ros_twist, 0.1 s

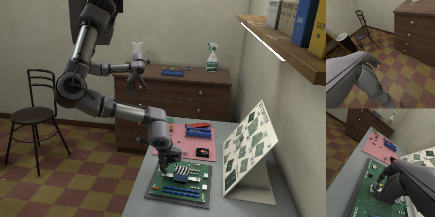R 291 -402 66, 1 -1 -100, 54 84 -1, 12, tips 15 27 124, 22 66 125, 5 44 74, -11 40 66, -27 38 59. L 219 359 139, 39 3 -92, 69 -67 27, 96, tips 15 12 123, 26 -105 124, 5 -106 125, -16 -106 122, -40 -102 103. Base. Camera 143 -1356 713, 12 92 -38, 99 -11 4

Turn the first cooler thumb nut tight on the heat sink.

right_twist: {linear: {x: 0.000, y: 0.008, z: -0.024}, angular: {x: -0.02, y: 0.00, z: 2.06}}
right_gripper: {position: 0.012}
right_thumb: {thumb_x: 0.000, thumb_y: 0.000, thumb_z: 0.000}
right_index: {index_x: 0.000, index_y: 0.000, index_z: 0.000}
right_middle: {middle_x: 0.000, middle_y: 0.000, middle_z: 0.000}
right_ring: {ring_x: 0.000, ring_y: 0.000, ring_z: 0.000}
right_little: {little_x: 0.000, little_y: 0.000, little_z: 0.000}
left_twist: {linear: {x: 0.000, y: 0.000, z: 0.000}, angular: {x: 0.00, y: 0.00, z: 0.00}}
left_gripper: {position: 0.096}
left_thumb: {thumb_x: 0.000, thumb_y: 0.000, thumb_z: 0.000}
left_index: {index_x: 0.000, index_y: 0.000, index_z: 0.000}
left_middle: {middle_x: 0.000, middle_y: 0.000, middle_z: 0.000}
left_ring: {ring_x: 0.000, ring_y: 0.000, ring_z: 0.000}
left_little: {little_x: 0.000, little_y: 0.000, little_z: 0.000}
cmd_vel: {linear: {x: 0.000, y: 0.000}, angular: {z: 0.00}}
